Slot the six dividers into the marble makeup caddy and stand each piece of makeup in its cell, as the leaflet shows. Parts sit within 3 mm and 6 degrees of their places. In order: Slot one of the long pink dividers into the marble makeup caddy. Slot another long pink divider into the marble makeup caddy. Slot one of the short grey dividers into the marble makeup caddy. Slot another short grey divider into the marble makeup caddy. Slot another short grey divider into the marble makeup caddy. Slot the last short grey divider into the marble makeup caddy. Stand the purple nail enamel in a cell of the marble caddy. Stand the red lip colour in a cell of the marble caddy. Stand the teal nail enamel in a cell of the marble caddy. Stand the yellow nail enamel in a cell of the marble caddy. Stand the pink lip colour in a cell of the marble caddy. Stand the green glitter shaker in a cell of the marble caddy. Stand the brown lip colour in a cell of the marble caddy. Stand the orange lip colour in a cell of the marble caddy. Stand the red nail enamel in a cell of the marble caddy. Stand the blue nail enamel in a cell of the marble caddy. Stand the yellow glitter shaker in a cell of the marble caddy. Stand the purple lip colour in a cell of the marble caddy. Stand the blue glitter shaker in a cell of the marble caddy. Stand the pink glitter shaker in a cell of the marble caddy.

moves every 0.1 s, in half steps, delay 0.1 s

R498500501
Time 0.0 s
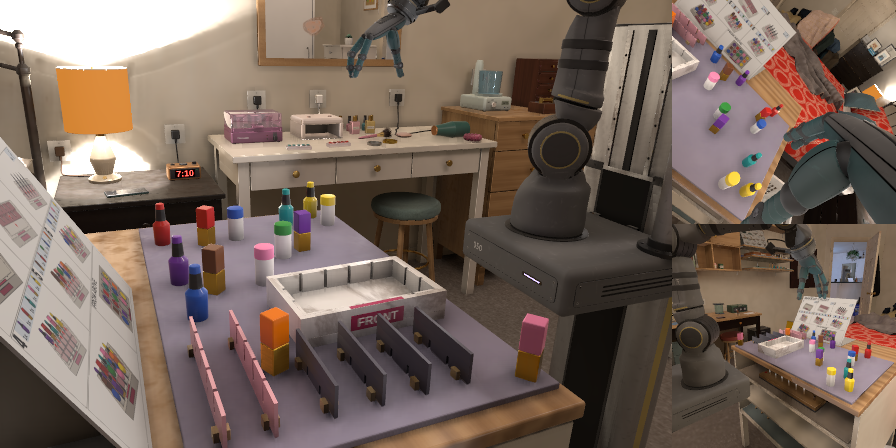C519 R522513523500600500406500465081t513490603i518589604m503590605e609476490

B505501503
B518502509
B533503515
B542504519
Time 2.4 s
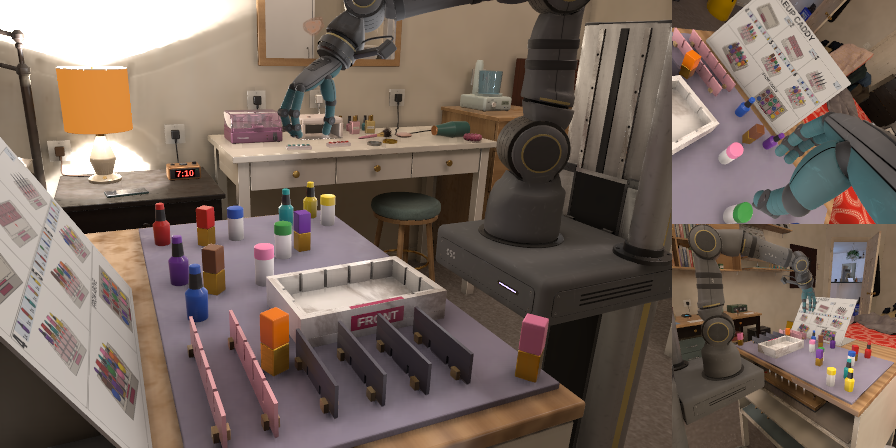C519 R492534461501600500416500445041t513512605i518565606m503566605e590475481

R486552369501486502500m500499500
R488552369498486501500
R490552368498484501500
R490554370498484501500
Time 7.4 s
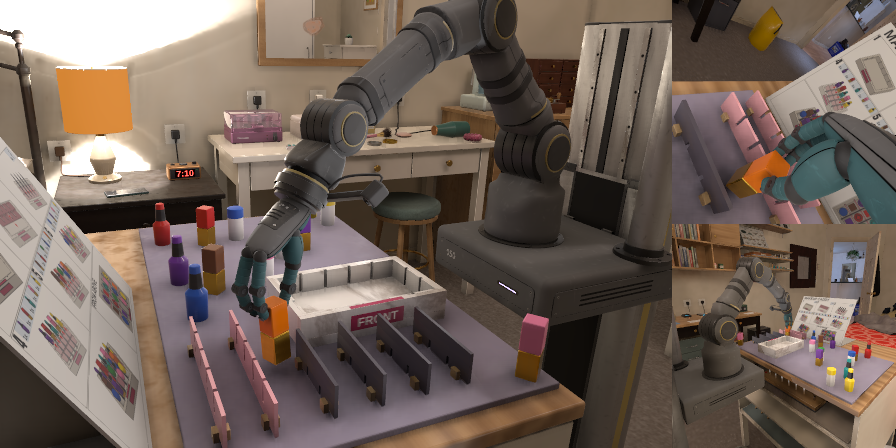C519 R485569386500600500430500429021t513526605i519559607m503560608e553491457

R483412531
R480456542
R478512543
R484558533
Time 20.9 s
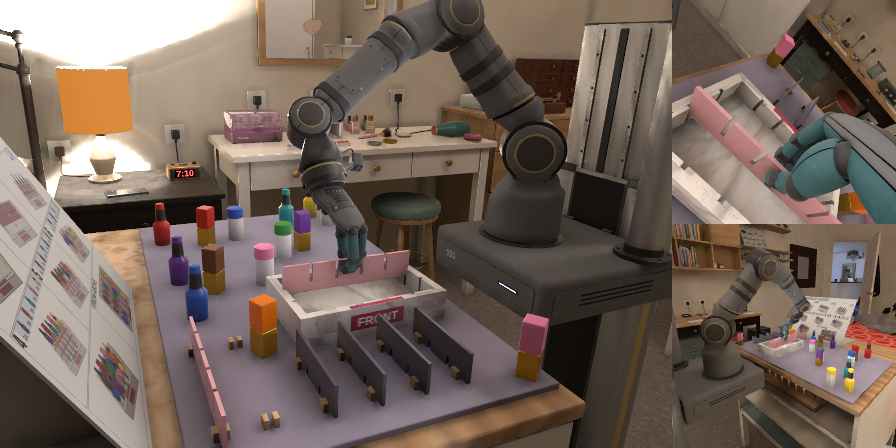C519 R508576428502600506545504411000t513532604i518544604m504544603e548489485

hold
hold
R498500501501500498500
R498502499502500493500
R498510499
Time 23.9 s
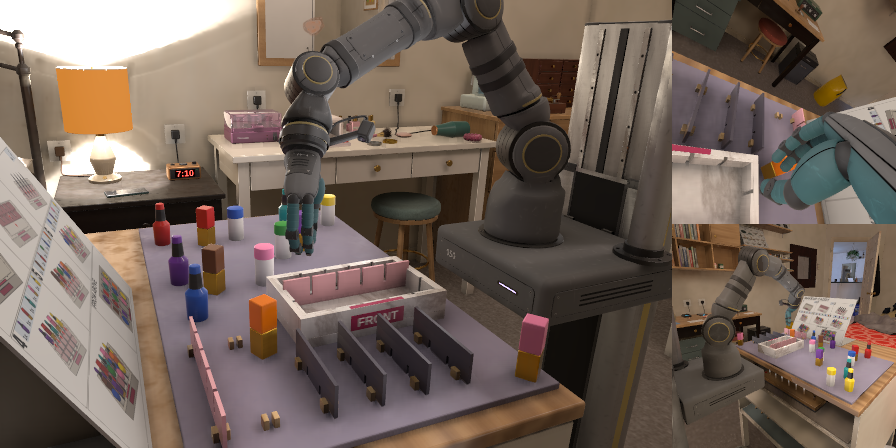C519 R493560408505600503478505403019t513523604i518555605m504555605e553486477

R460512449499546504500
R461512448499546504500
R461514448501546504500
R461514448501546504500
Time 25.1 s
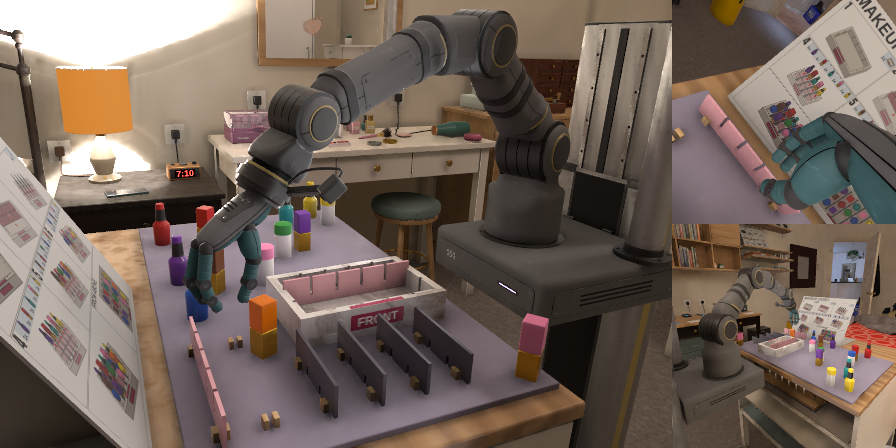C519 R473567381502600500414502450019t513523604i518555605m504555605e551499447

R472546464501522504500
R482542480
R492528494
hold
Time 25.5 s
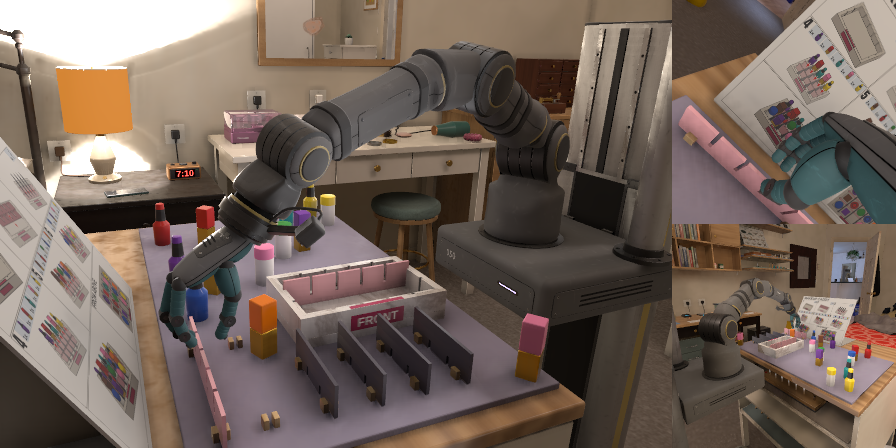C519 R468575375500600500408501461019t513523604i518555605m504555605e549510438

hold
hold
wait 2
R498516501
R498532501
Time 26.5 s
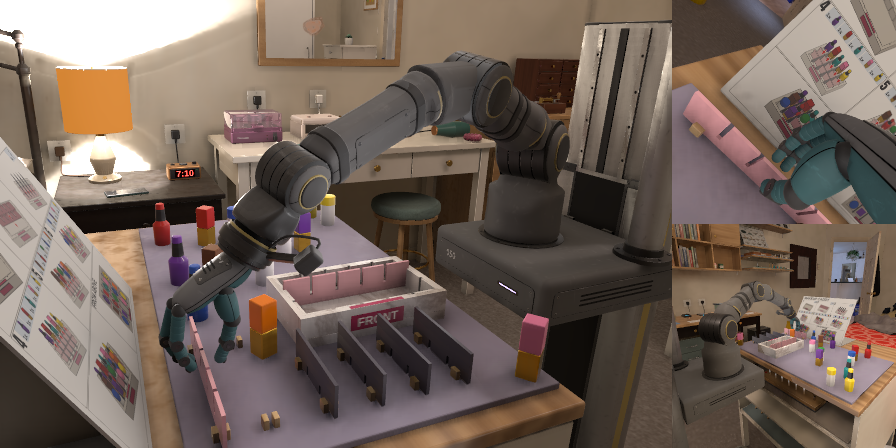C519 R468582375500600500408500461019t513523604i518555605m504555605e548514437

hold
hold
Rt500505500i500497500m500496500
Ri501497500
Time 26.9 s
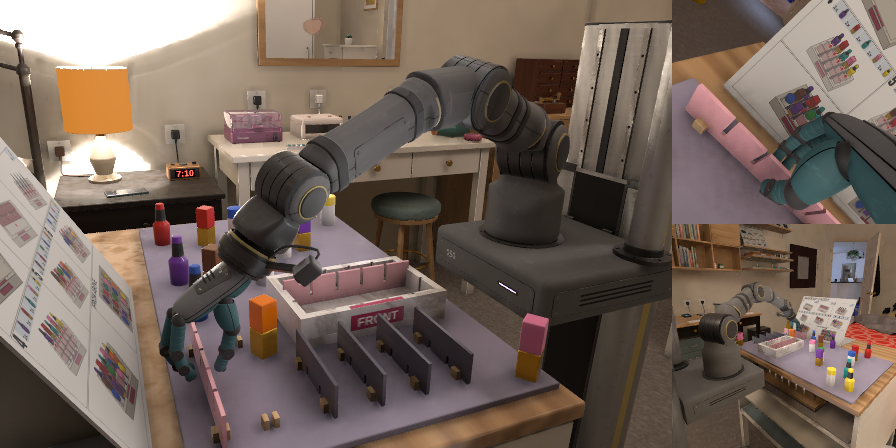C519 R468584374500600500408500461019t513524604i518555605m504555605e548515436

Rt500505500i501497500m499495499
Rt501506500i500497500m500495499
Rt501506500i500497500m500495499
Rt501507499i499496499m500495498
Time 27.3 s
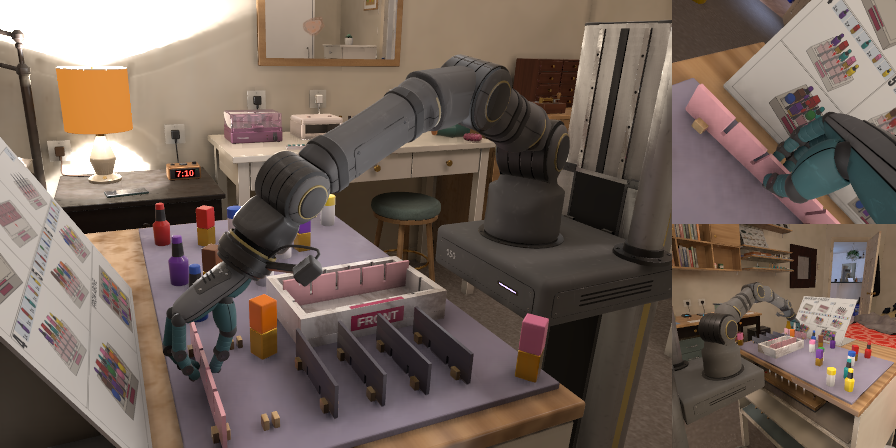C519 R468584374500600500408500461007t513530604i518551605m503549605e548515436

Ri499495499m500495498
Rt500506498i500495499m500494498
Rt500509497i500496499
Rt501511496i500495499m501494497
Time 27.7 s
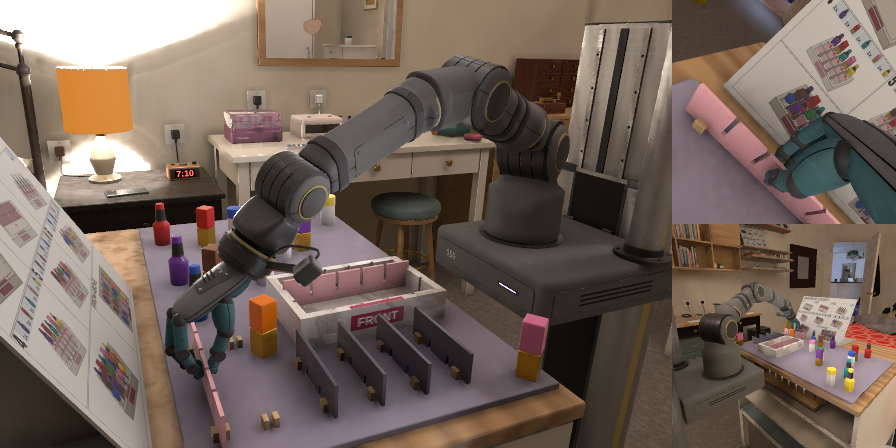C519 R468584374500600500408500461001t514533604i518547605m503546604e548515436

Rt500512496m501493497
Ri499495498m501493496
Rt500512495i499493497
R501496502
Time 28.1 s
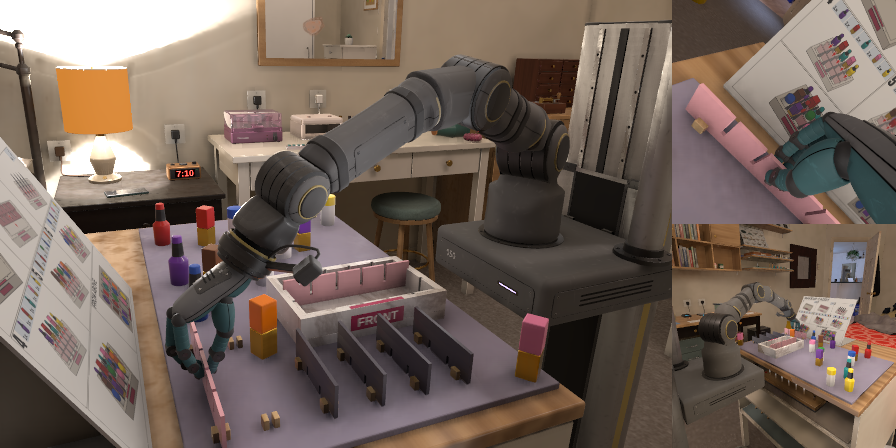C519 R468584374500600500408500461000t513534604i518546605m504546604e548515436

R501484502
R501470502
R501450504500496500500
R504434507499490498500
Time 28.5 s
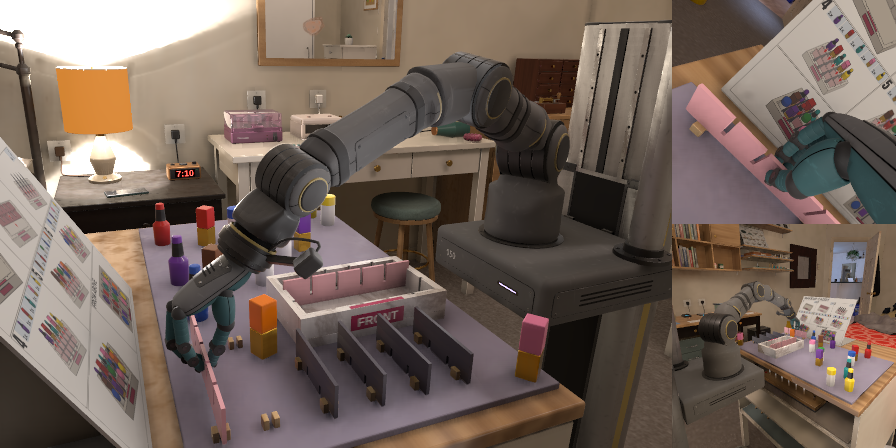C519 R468581374500600500408500461000t513533604i518545604m505545604e548514437

R509428512499476498500
R515432519499466498500
R521442525499458498500
R527450530501454498500
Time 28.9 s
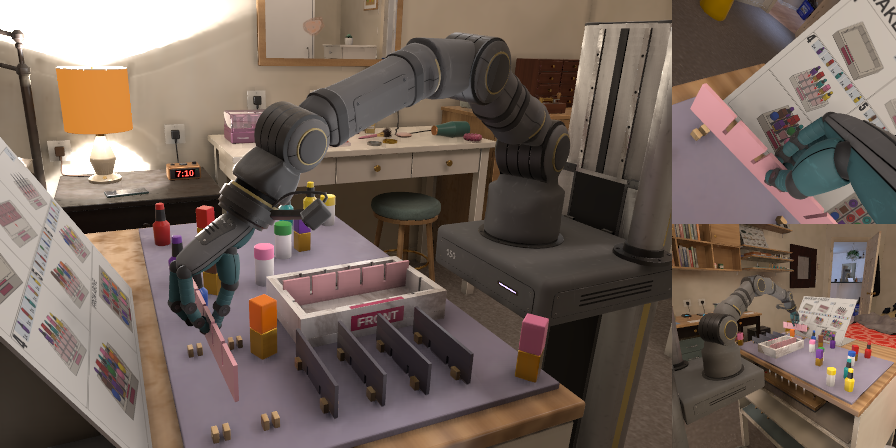C519 R470570376501600500415501448000t513533604i518546604m505545603e548507442

R532460535501452498500
R535466538501452498500
R538474542499454498500
R540480543499454498500
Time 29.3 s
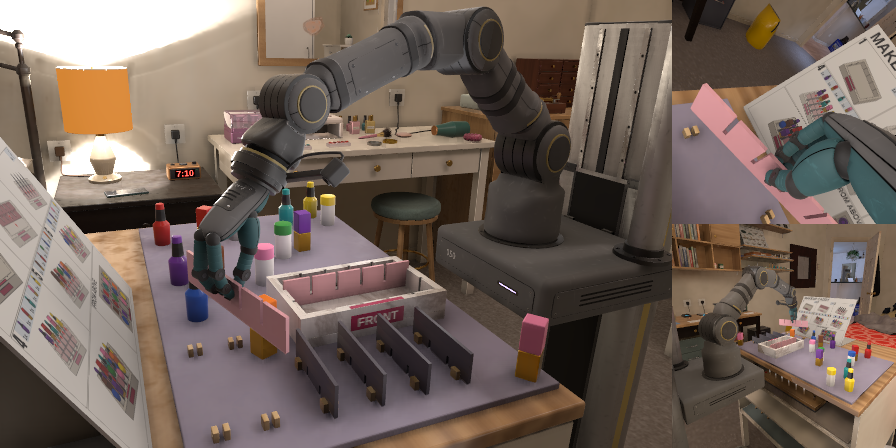C519 R475563382501600501432502426000t513533604i518546604m505545603e548498452

R543488545501454498500
R543492545501454498500
R543498546501454498500
R543500546501454498500
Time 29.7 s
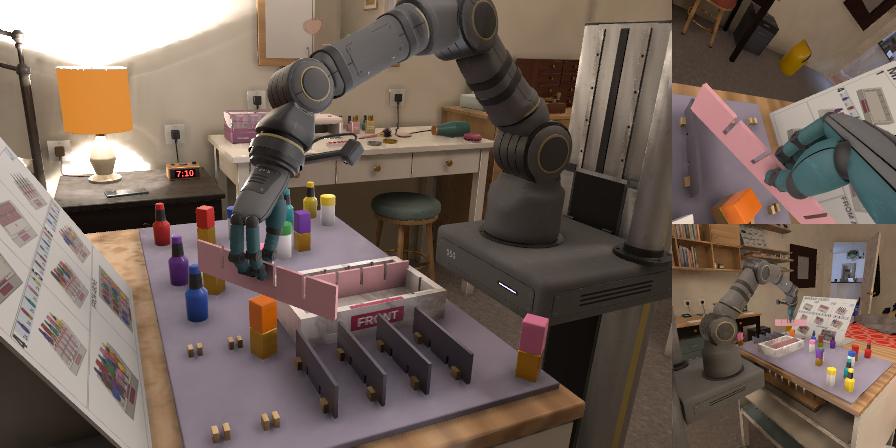C519 R483561390501600502455502411000t513533604i518546604m505545603e548493462

R541504545501452498500
R541504545501452498500
R541506545499454496500
R543506545501454496500
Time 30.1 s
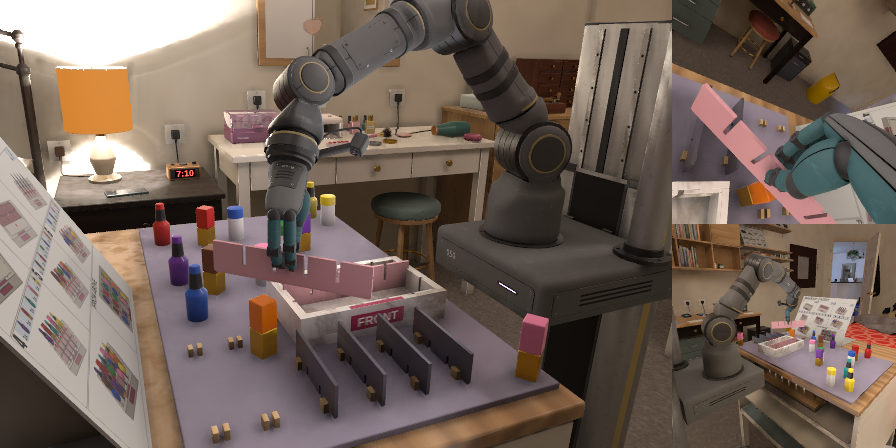C519 R490561397500600503481503402000t513533604i518546604m505545603e548490470

R543508545501454496500
R543508545501454498500
R541508545501454498500
R543506545501454498500
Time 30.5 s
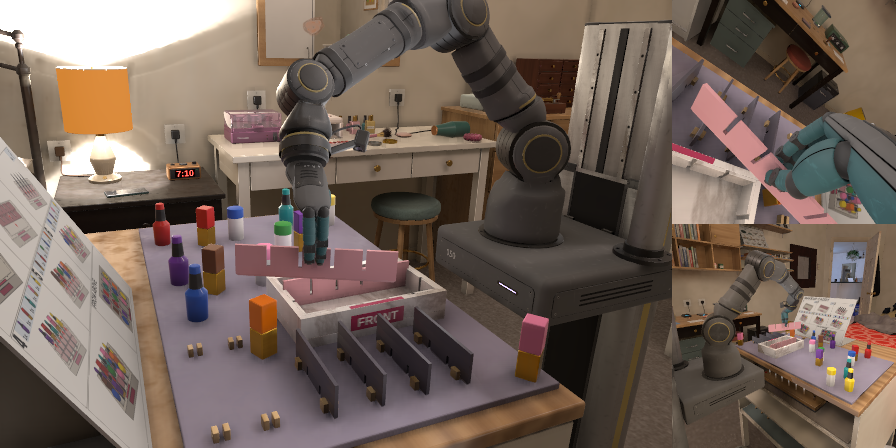C519 R497563405501600504509504400000t513533604i518546604m505545603e548489476

R541506545501454498500
R543508546501454498500
R546512550501458498500
R549518551501464498500
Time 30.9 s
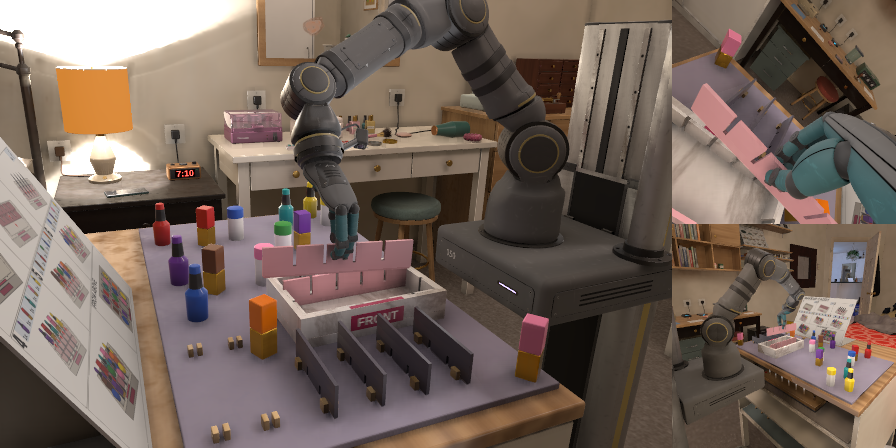C519 R505564412500600504536504407000t513533604i518546604m505545603e549488480

R540524541501476498500
R526528528
R512520513
hold
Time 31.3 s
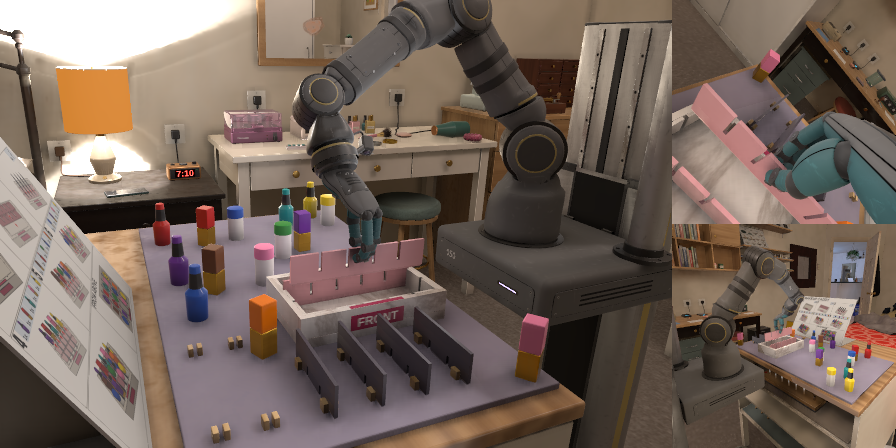C519 R511568419500600505548504412000t513533604i518546604m505545603e550487483

hold
hold
R500508500494500502500
R501514502488500503500
R501520502488500503500
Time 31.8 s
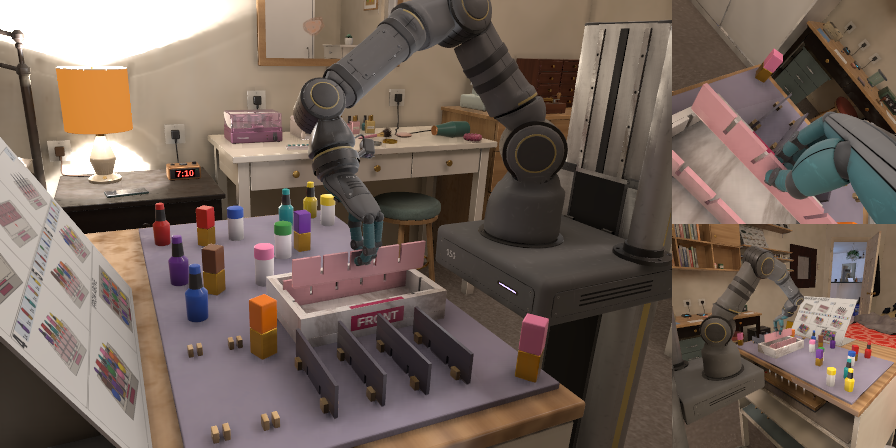C519 R512569419501600505548504412000t513533604i518546604m505545603e550487483

R501518502
R501514498
R501510498
R498504501
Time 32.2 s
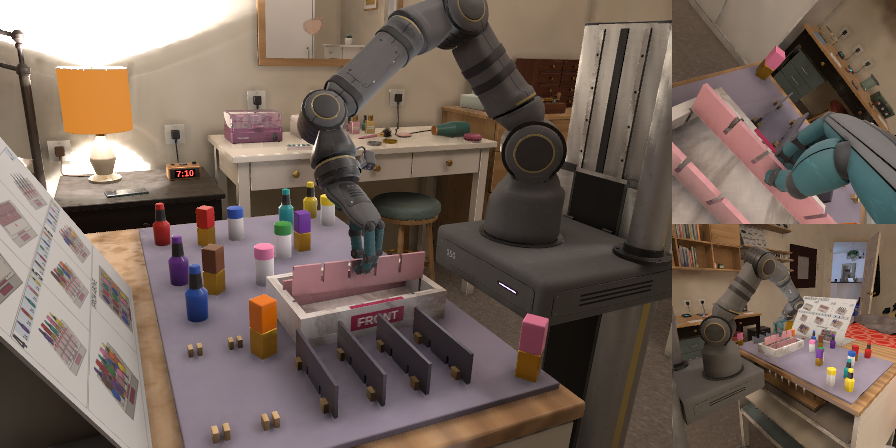C519 R512572419499600500548500412000t513533604i518546604m505545603e549488485

R496504507
R498502507
R501504502
R504504499t499504499
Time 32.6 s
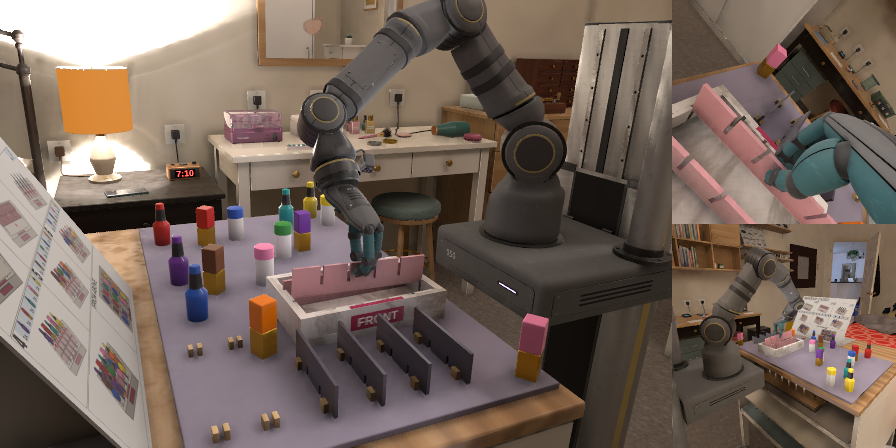C519 R512573420499600500548500412000t513533604i518546604m505545603e549488485

R502506499501498498500t499507498m500495497
R501504498501498496500t499509498m500496498
R501504496t499511496i500495498
R498504501501500496500t499513495
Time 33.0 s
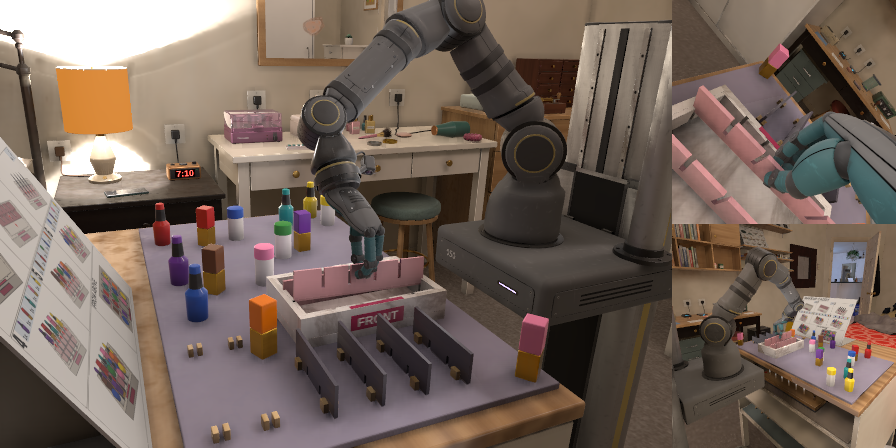C519 R512574419500600500549500413000t513532605i518544604m505544603e548489485

R495504505t499515494
R495502505501500498500
R496504499501500498500
R497506497
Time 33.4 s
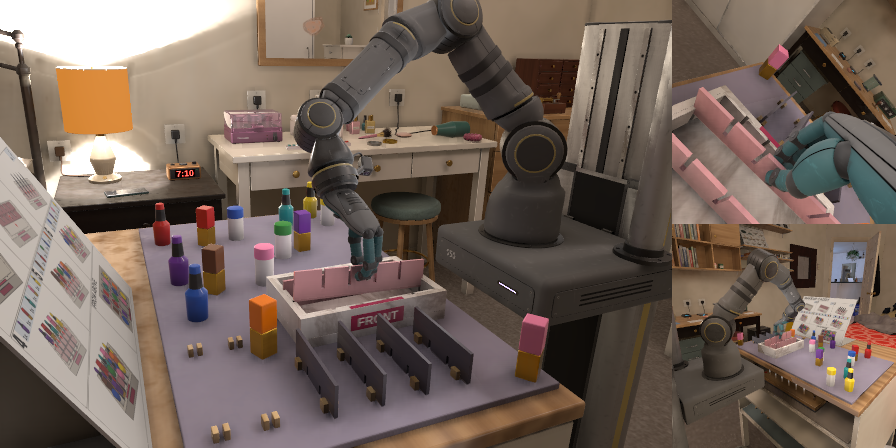C519 R512575420502600501549500413000t513533604i518545604m505545603e547490485

R497506497501500498500
hold
hold
hold
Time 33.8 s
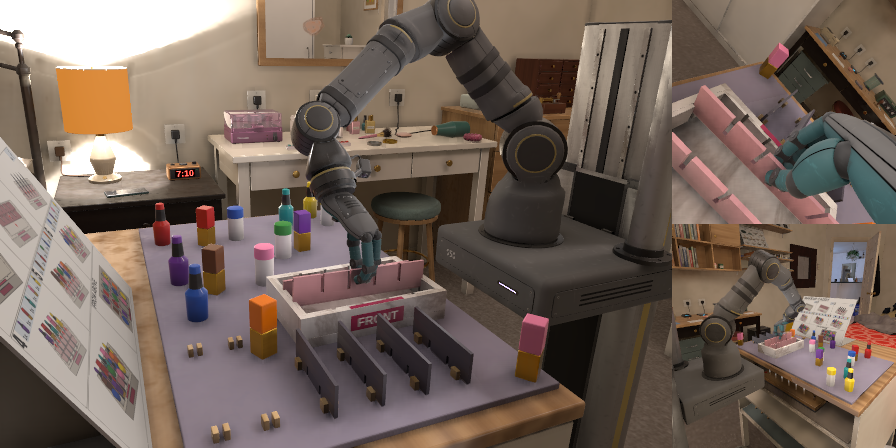C519 R512576419503600501549500413000t513533604i518546605m505545603e546491484

R498500501501500496500
R498502501502500493500
R498510501
R498518501
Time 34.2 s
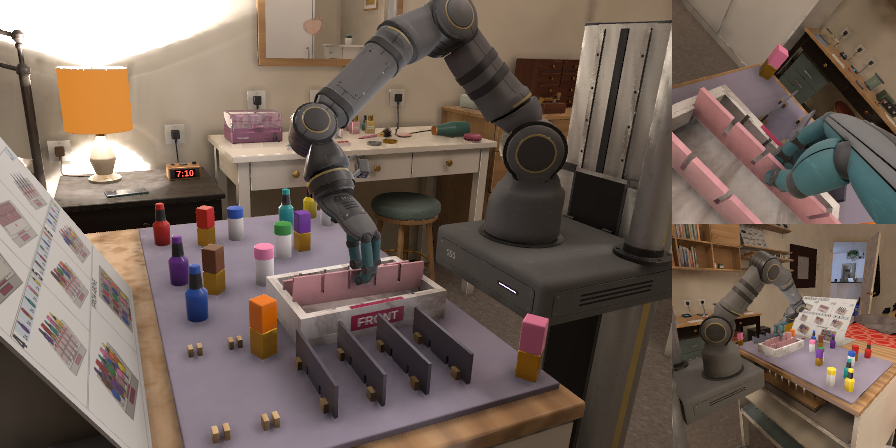C519 R512576419506600502549499413000t513533604i518546605m505545603e545491484

R498524499
R498524499
R500518500
hold
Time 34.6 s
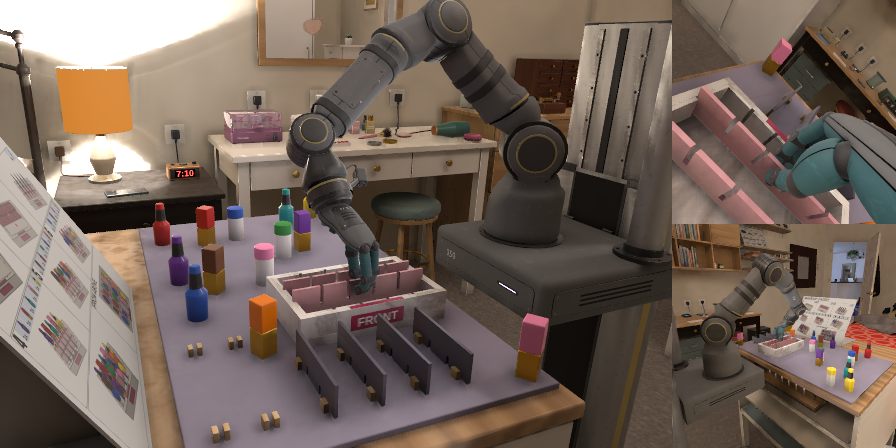C519 R512580419507600503549499413000t513533604i518546605m505545603e543493484

hold
hold
Rt499502499i500497499m500498499
R498500501t501500500i500499500m500499500
R498490501t500499500i500501500m500501500
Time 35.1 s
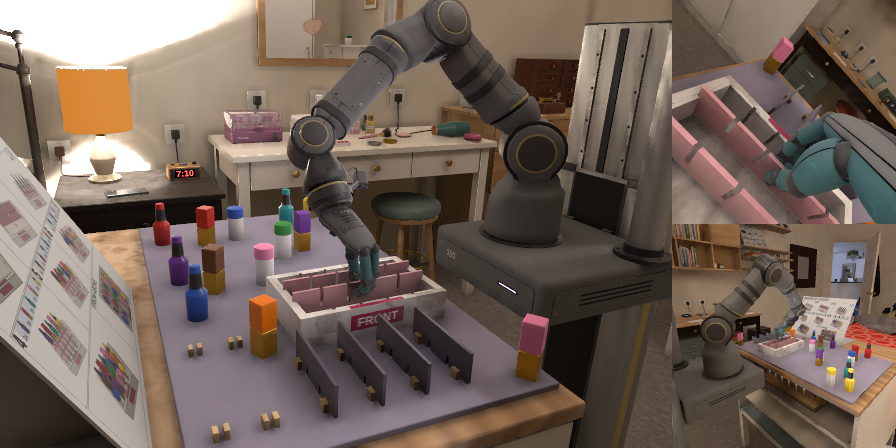C519 R512580419506600503549499413000t513533604i518546605m505545603e543493484

R498480501t500499500i500502500m500502500
R501466502t499499500i500503500m500503500
R500456500t499498500i500503500m500503500
R500446500t500492500i500507500m500507501
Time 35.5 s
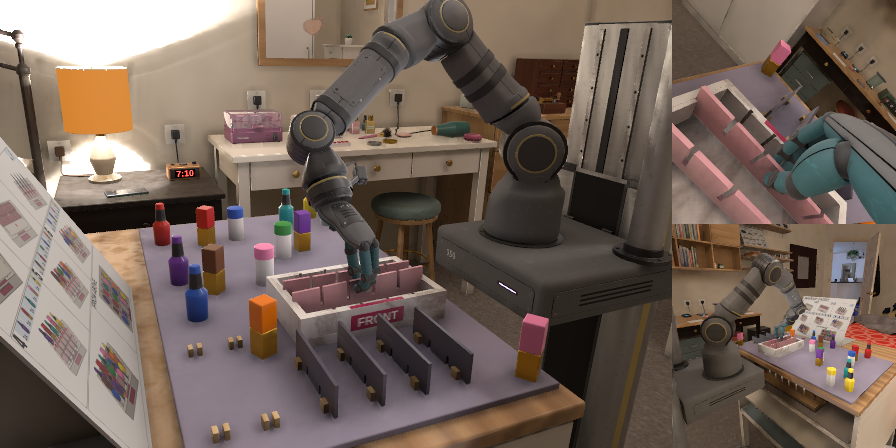C519 R512578419506600503549499413004t513531605i518548605m505547604e544492484

R500442500m499506501
R501448502m499505501
R499460502
R500476500i499501501
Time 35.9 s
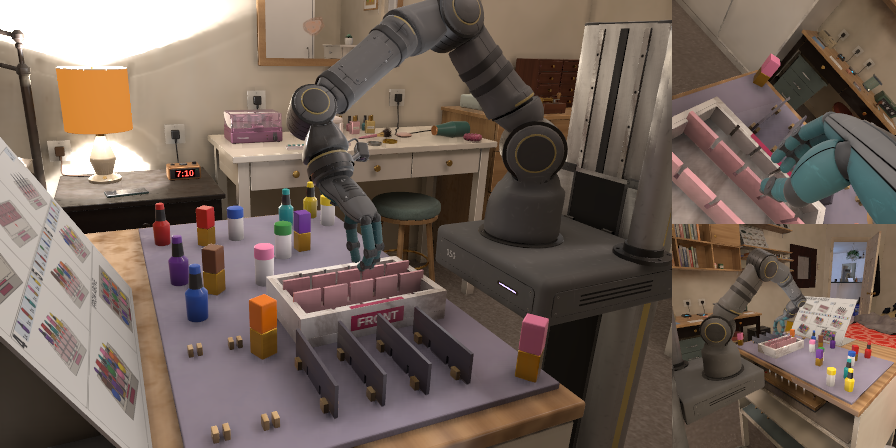C519 R512569419506600503549499413018t513524605i518554605m504554605e548489484

hold
Rm500501500
hold
hold
B499496500
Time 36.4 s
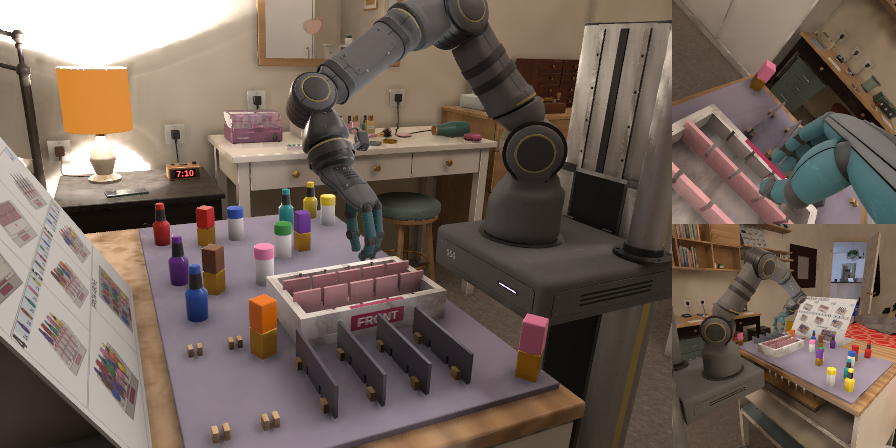C519 R512566419506600503549499413020t513523605i517555606m504555605e549488484

B497485500
B495469500
B492454500
B491446501
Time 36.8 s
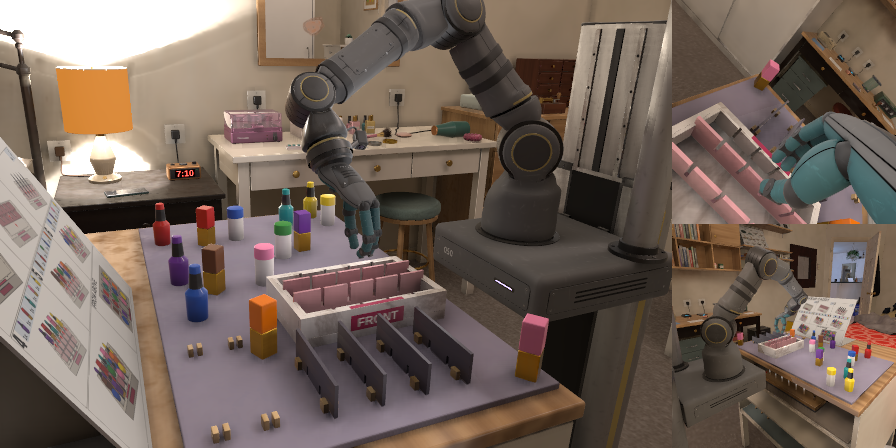C519 R511566424506600503549499413020t513523605i517555606m504556605e548488490

B491446501
B492453500
R499500498502500499500 B494465500
B497481500
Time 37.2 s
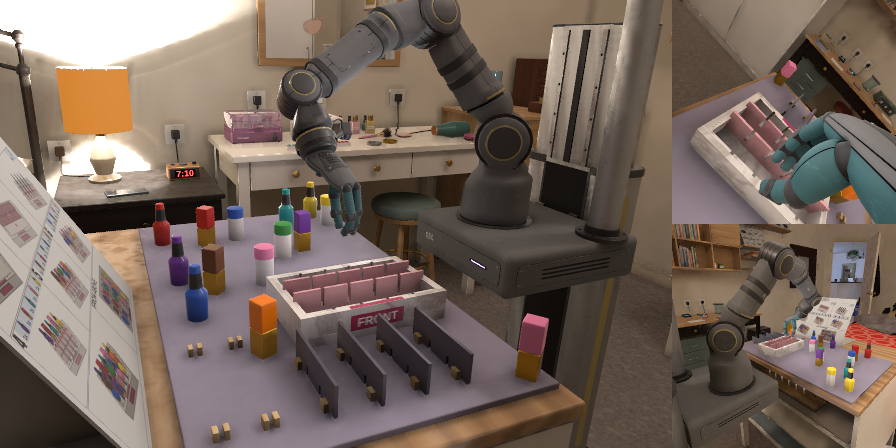C519 R505566445507600502549499413020t513523605i517555606m504556605e543488510

hold
hold
hold
hold
